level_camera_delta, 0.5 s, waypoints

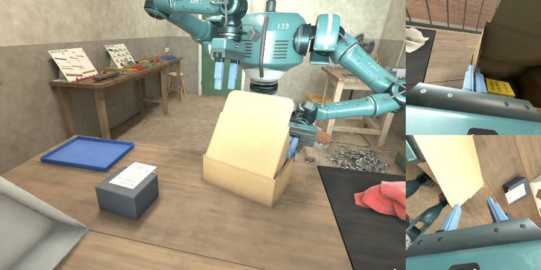R 66 147 696, -8 99 -13, -61 -15 -77, 60. L 241 323 606, -53 30 -79, -83 1 55, 2. Base. Camera 442, 0 40 91, 100 -1 0

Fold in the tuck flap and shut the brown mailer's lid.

R542510466502492500500 L500501500500500499498 B500500500
